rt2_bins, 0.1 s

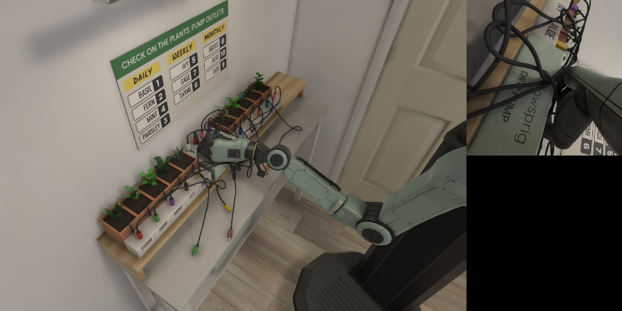R 375 -635 172, 0 -99 -16, 99 -3 16, 0, tips 18 43 128, 24 67 131, 8 54 75, -13 52 67. Base. Camera 733 48 884, -39 -57 -72, -83 56 0

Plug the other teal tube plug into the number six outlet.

0 128 128 128 128 128 128 254 128 128 128 128 128 128 128 128 128 128 128 128 128 128 128
